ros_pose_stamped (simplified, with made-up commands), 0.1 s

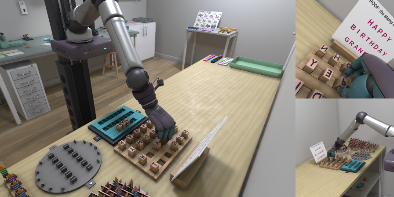R 753 -118 42, 0 0 -100, 100 3 0, 6, tips 14 32 124, 16 62 126, 7 44 69, -10 40 61, -21 39 55. Camera 1024 -537 503, -55 66 -51, 76 65 2
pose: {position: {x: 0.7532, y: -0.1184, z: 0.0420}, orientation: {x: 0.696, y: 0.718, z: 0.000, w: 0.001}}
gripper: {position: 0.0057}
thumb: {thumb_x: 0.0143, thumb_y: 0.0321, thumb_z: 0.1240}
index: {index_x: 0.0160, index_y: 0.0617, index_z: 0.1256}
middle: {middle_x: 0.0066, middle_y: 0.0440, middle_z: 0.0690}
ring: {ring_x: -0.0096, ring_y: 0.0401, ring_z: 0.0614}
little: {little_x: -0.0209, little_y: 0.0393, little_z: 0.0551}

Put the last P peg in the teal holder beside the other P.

pose: {position: {x: 0.7529, y: -0.1182, z: 0.0675}, orientation: {x: 0.696, y: 0.718, z: -0.001, w: 0.001}}
gripper: {position: 0.0000}
thumb: {thumb_x: 0.0199, thumb_y: 0.0697, thumb_z: 0.1046}
index: {index_x: 0.0237, index_y: 0.0216, index_z: 0.1027}
middle: {middle_x: 0.0066, middle_y: 0.0439, middle_z: 0.0666}
ring: {ring_x: -0.0096, ring_y: 0.0401, ring_z: 0.0589}
little: {little_x: -0.0207, little_y: 0.0393, little_z: 0.0538}
